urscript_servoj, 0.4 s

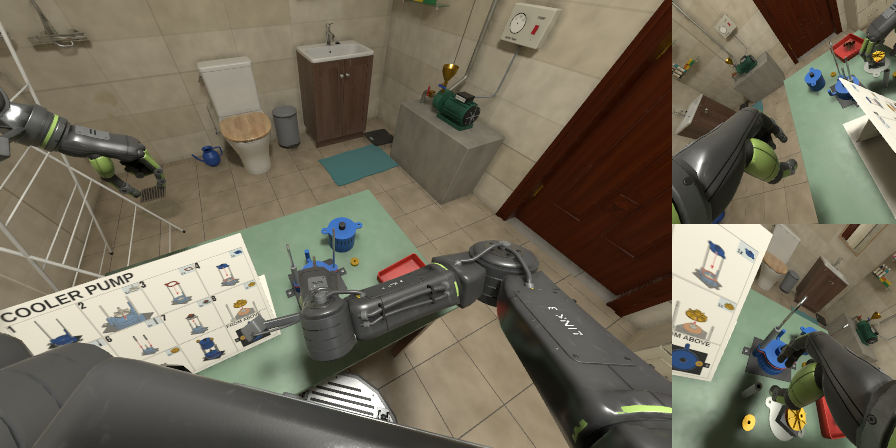R joints 65 2 -100 124 22 -99 97, 287 113 152, 5 8 -100, 93 35 7, 38, tips 15 21 124, 24 73 125, 6 73 126, -10 40 66, -21 39 60. L joints 129 95 -112 93 114 -81 -43, 384 482 337, 0 0 -100, -72 70 -1, 17, tips 15 -24 124, 15 -70 125, 7 -43 74, -10 -41 67, -21 -39 60. Torso joints 458. Base. Head 11 50. Camera 97 19 662, 63 12 -77, 19 -98 0
servoj([1.1395, 0.0379, -1.7410, 2.1631, 0.3864, -1.7313, 1.7007]) # right
rq_move(155) # right
set_thumb([0.015, 0.021, 0.124]) # right
set_index([0.024, 0.073, 0.125]) # right
set_middle([0.006, 0.073, 0.126]) # right
set_ring([-0.010, 0.040, 0.066]) # right
set_little([-0.021, 0.039, 0.060]) # right
servoj([2.2595, 1.6542, -1.9504, 1.6288, 1.9837, -1.4055, -0.7561]) # left
rq_move(209) # left
set_thumb([0.015, -0.024, 0.124]) # left
set_index([0.015, -0.070, 0.125]) # left
set_middle([0.007, -0.043, 0.074]) # left
set_ring([-0.010, -0.041, 0.067]) # left
set_little([-0.021, -0.039, 0.060]) # left
set_torso([0.458])
set_base([0.000, 0.000, 0.0000])
set_head([0.1956, 0.8730])

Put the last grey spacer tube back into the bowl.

servoj([1.1021, 0.0216, -1.8400, 2.1290, 0.3297, -1.6876, 1.6604]) # right
set_thumb([0.015, 0.020, 0.124]) # right
set_middle([0.006, 0.074, 0.125]) # right
set_little([-0.021, 0.039, 0.059]) # right
servoj([2.2595, 1.6534, -1.9505, 1.6299, 1.9832, -1.4045, -0.7548]) # left
set_little([-0.022, -0.039, 0.059]) # left
set_base([0.000, 0.000, -0.0001])
set_head([0.1938, 0.8727])
